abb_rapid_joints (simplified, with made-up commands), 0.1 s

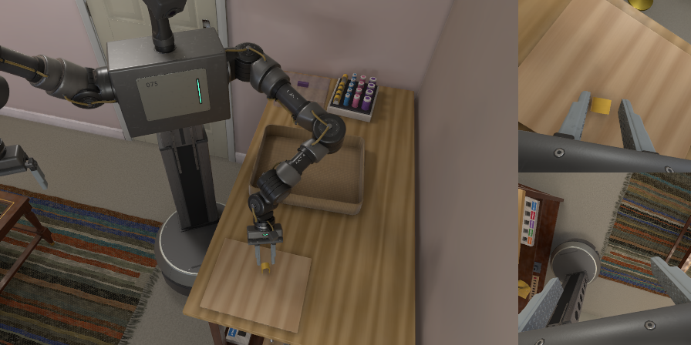R joints -18 139 29 107 -76 44 133, 431 -428 471, 0 0 -100, 0 -100 0, 110. L joints 79 30 -104 100 -52 -38 -41, 593 168 79, 49 -10 -86, -20 -98 0, 36. Torso joints 857. Base. Camera 1152 -30 1194, -63 19 -75, 29 96 1
T_ROB_R: MoveAbsJ [-17.9,139.0,28.8,106.9,-75.6,44.0,133.1], v10, fine, tool0;
T_ROB_R: g_MoveTo 110.0;
T_ROB_L: MoveAbsJ [78.8,29.6,-104.5,100.0,-52.2,-37.7,-40.6], v10, fine, tool0;
T_ROB_L: g_MoveTo 36.3;
Set_torso [857.3];
Set_base [0.0,0.0,0.0];

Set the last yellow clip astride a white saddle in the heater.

T_ROB_L: MoveAbsJ [77.8,29.5,-104.7,99.1,-50.9,-38.1,-41.5], v40, fine, tool0;
T_ROB_L: g_MoveTo 40.3;
Set_base [-0.1,-0.1,0.0];
